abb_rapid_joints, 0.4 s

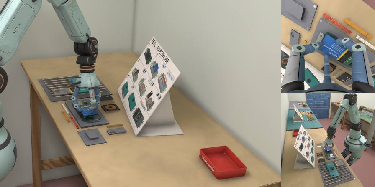R joints -18 19 122 -25 37 -51, 364 74 50, 0 -21 -98, 1 98 -21, 44, tips 0 -24 144, 32 13 146, -30 11 146. Torso joints 240. Base. Camera -189 -1517 907, 40 82 -42, 91 -41 7
MoveAbsJ [-18.1,19.2,121.6,-24.8,36.6,-50.8], vmax, fine, tool0;
g_MoveTo 44.5;
Set_thumb [0.0,-24.4,143.7];
Set_index [31.9,13.4,146.4];
Set_middle [-29.6,11.3,146.1];
Set_torso [239.8];
Set_base [0.0,0.0,0.0];

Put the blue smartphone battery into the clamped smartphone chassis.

MoveAbsJ [-21.6,22.1,118.9,-24.6,36.7,-47.9], vmax, fine, tool0;
g_MoveTo 30.0;
Set_thumb [0.0,-24.1,144.2];
Set_index [17.5,10.1,142.2];
Set_middle [-15.9,9.5,142.1];
